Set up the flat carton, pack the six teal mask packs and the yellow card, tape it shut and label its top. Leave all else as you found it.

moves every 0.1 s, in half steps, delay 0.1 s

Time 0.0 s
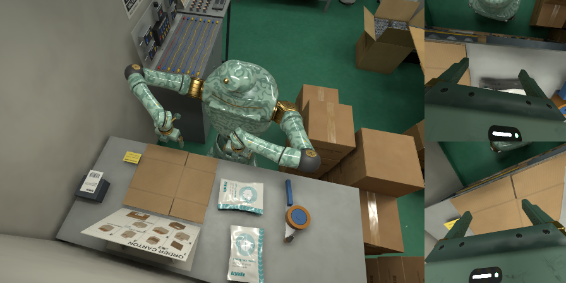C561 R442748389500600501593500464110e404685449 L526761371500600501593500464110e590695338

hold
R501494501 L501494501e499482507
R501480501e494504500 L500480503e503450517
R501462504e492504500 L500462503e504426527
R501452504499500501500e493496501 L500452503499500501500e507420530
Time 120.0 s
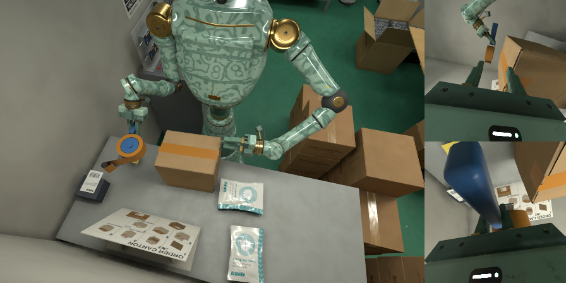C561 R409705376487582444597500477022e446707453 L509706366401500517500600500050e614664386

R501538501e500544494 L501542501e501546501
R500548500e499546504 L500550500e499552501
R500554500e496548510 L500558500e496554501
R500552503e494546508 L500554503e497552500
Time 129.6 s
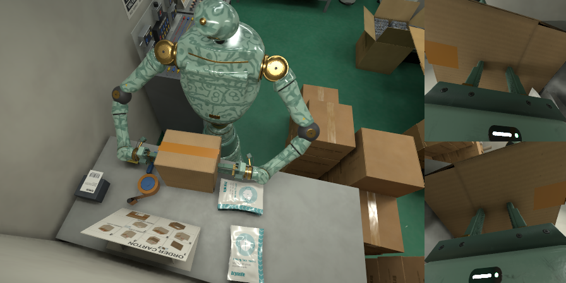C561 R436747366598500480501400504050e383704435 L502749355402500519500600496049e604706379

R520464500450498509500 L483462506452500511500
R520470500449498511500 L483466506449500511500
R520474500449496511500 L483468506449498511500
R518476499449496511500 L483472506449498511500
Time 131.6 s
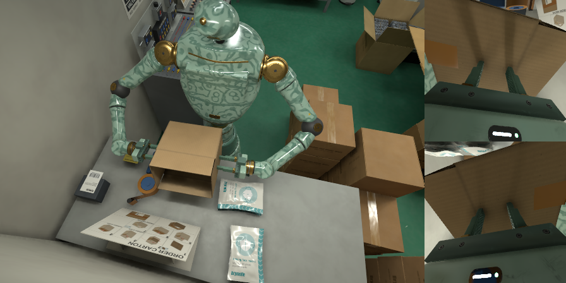C561 R436732366598500481518528594050e381704443 L502734355402502519481472406050e610709386

R520512497449500511500 L484506507450500512500
R520512497449500511500 L484506507450500512500
R518516499452500511500 L483510508452500514500
R518516499452500511500 L482512507452500514500
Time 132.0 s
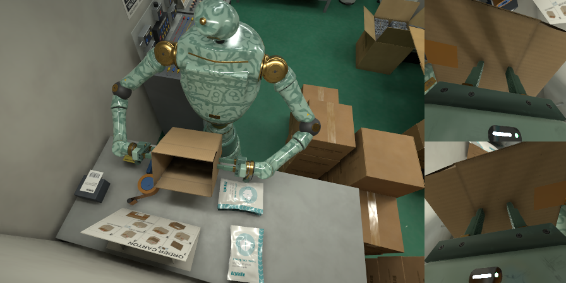C561 R436734366598500481515561578050e382706443 L502736355402502519484439422050e609712388

R518518499449500511500 L483512506450500512500
R518520499449500511500 L484512507449502514500
R518524499450500509500 L483516508452502514500
R518526499450498509500 L483520508452502514500
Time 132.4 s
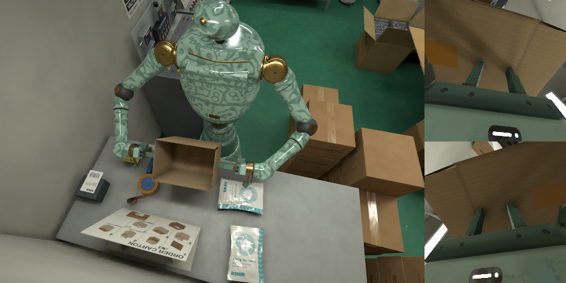C561 R436738366598500480510586551050e384709443 L502739355402502519489415449050e607716390

R518528499450498512500 L483522508450500512500
R518532499450500512500 L484524507452500514500
R520540500456500510500 L484532507456502512500
R518544499465500510500 L483536508465502510500
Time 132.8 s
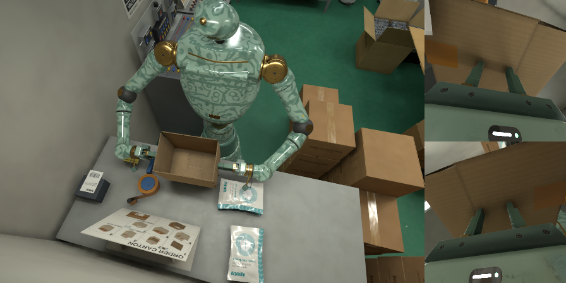C561 R436744366598499481503599513050e388714441 L502746355402501518496401487050e603721393

R517538497479500507500 L483532508479502507500
R517528497 L483522508
R518516499 L483508508
L483500508
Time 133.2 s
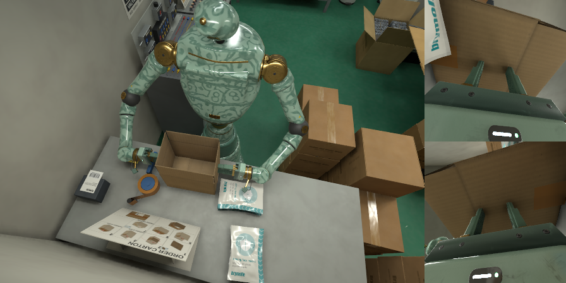C561 R436750366598499481501600500050e390716440 L502752355402501518499400500050e601723394

hold
R517508497
L483498508
R508506500 L490496507
R499504501 L501494504
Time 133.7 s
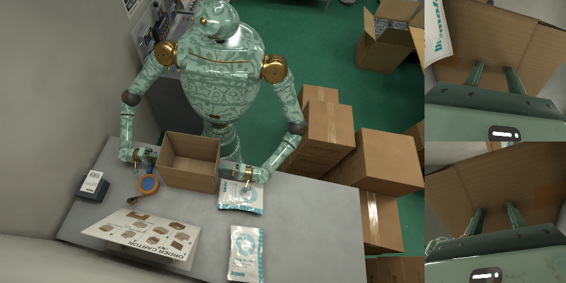C561 R436750366598499481501600500050e390716439 L502753355402501518499400500050e600723394

R477502505 L521492499
R458496508500502506500 L542492492501502499540
R450484509500506523500 L550490485513500482540
R452472511501510541500 L545488475524498465540
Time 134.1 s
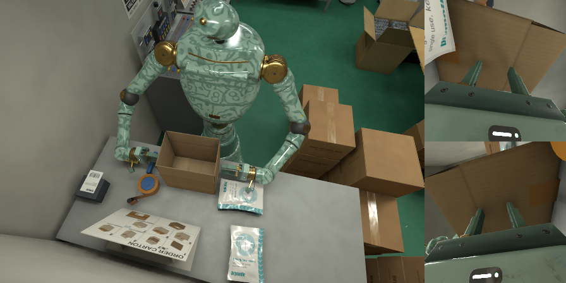C561 R430749367598506479494600500050e387712442 L509751353402505519494400496089e605720394

R453458515502512551500 L540490469531496455516
R453448518504512552500 L536494465532492452500
R452438519504512552500 L531498461532488452500
R450432521502510554500 L529502458530486451500
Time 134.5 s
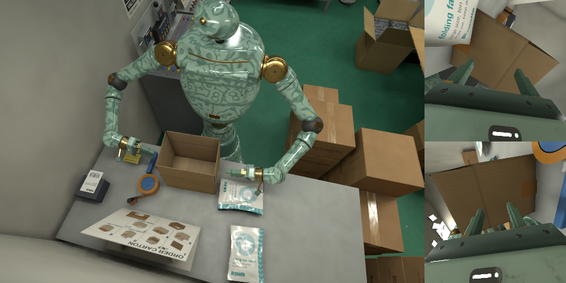C561 R420739371586542472458590505050e374695455 L517750346407533518463411473105e612707387

R447428524504510552500 L526504458529484452500
R446424525505510554500 L524504459529482452500
R446424528505508554500 L520506461527478454500
R446424528507508552500 L519506462524474454500
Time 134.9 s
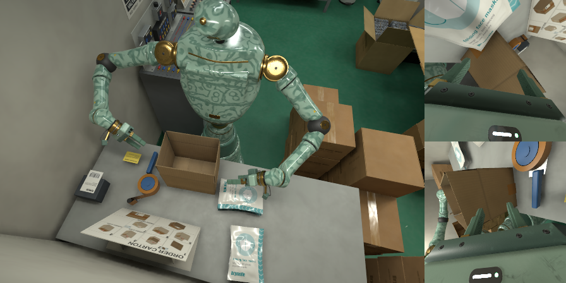C561 R410726375565569468430570510050e369679463 L521751338419557516443432453105e612699381

R446426528507508552500 L516506468522472454500
R445428529507508552500 L514506472520472452500
R445432532509506552500 L513506473519470453500
R446438531511506554500 L512506477515466455500
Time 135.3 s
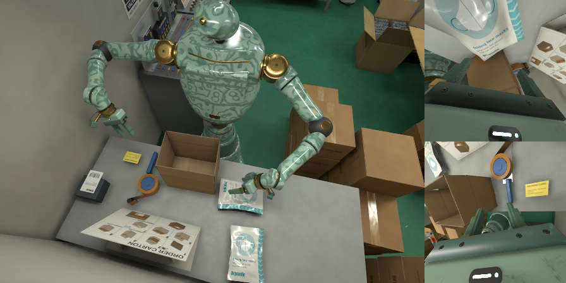C561 R398711381532589468409538517050e369668469 L525752331440579513437462433105e609691374

R447446529511506554500 L511506483513464456500
R453454529509506550500 L511504486510464456500
R472472520508504531500 L511502489509462455500
R490490507 L509502492505460456500
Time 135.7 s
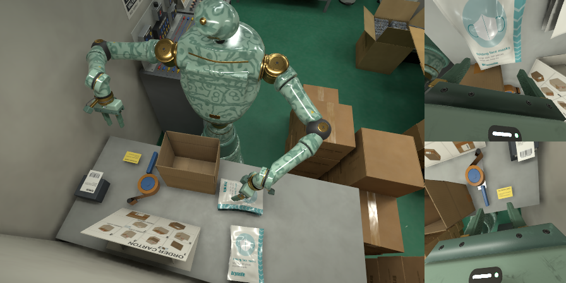C561 R388700387496596473403502523050e369666469 L528754327465593507449487415105e603685367

L510502493502460456500
L510502493500460458500
L510502493496460459500
R501500501500500500500 L510502493493462462500
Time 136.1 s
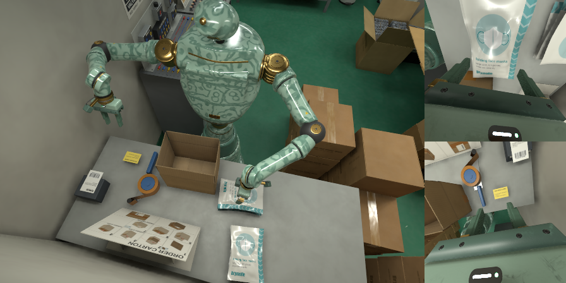C561 R387700387494597475403500523050e368667467 L530754325494600502474500403105e594680362

L507500496495476474500
hold
hold
hold
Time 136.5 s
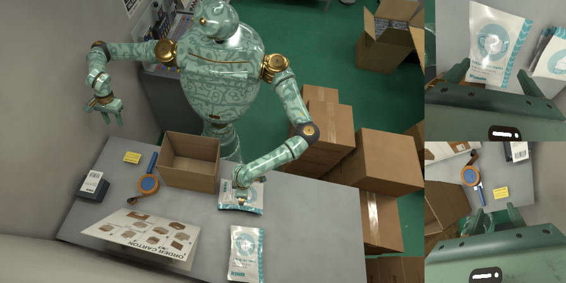C561 R387700387494597475403500523050e368667467 L531754324509600498488499401105e587678359

hold
hold
R500500503
hold
hold
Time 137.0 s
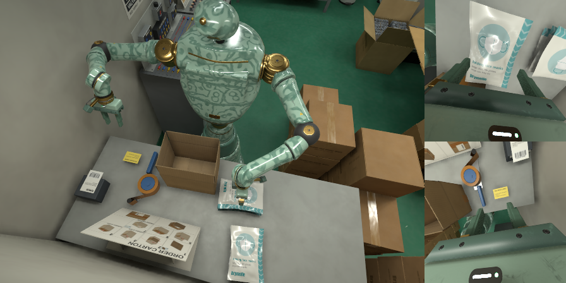C561 R387700388494597475403500523050e368667467 L531754324509600499488500401105e587678359

hold
L499536501
L497570503
L496578504
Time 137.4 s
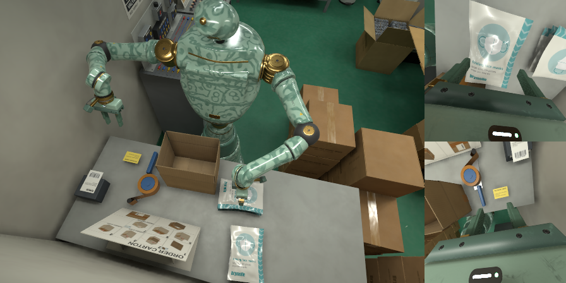C561 R387700388494597475403500523050e368667467 L531756324509600499488500401105e586680359

L494566503500500500500
L497566503
L499566501
L500548500
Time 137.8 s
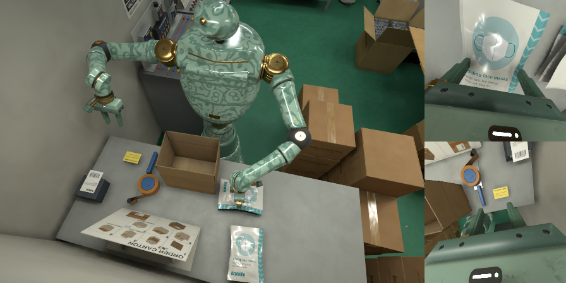C561 R387700388494597475403500523050e368667467 L530774325509600499488501401105e581691360

L500526500
L500514500
L500512500500500500490
L500510500500498500490
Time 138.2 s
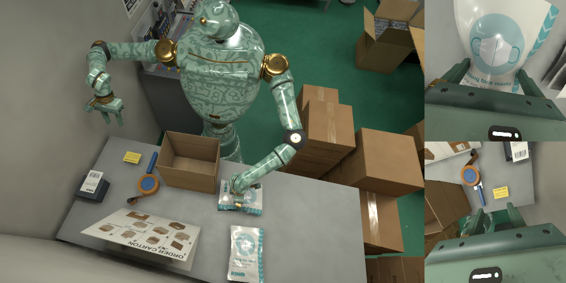C561 R387700388494597475403500523050e368667467 L530779325509600499488500401104e580693361

L503508500500500500490
L503504500500500500490
L501502501500500500490
L501502501500500500490
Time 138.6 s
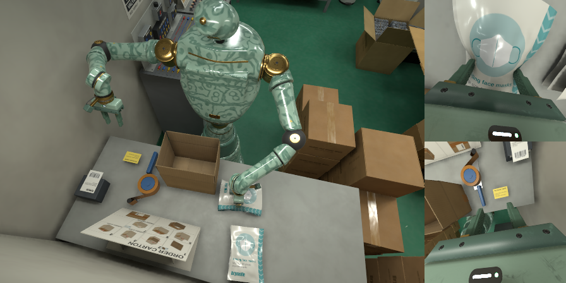C561 R387700388494597475403500523050e368667467 L530779325509600499488500401086e580693361

L503502500500500500490
L501498499500500500490
L500494500499500501490
L501482501499500501490
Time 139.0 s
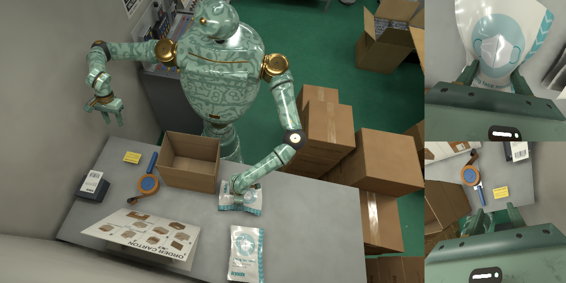C561 R387700388494597475403500523050e368667467 L530779325509600499488500401068e580692361

L503466500500500500490
L503442500500500500490
L500426500500500500490
L500446500500500500490
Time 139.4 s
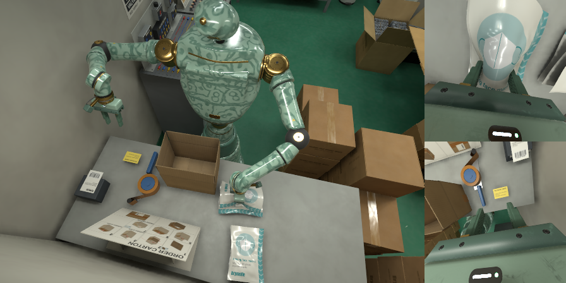C561 R387700388494597475403500523050e368667467 L530772325509600499488500401054e582689360

L500476503500500500490
L501496501500500500490
L500498500500500500490
L500500500501500499490
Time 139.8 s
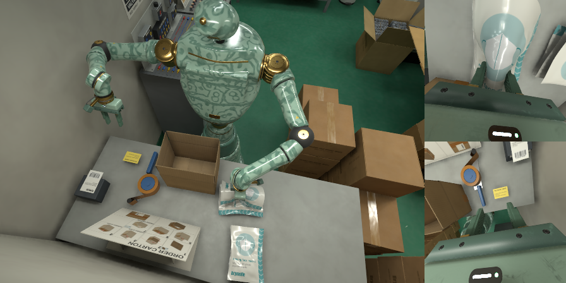C561 R387700388494597475403500523050e368667467 L530765325509600499488500401037e584685359

L500498500501500499490
L500498500500500500490
L501498501500500500490
L501500501500500500490
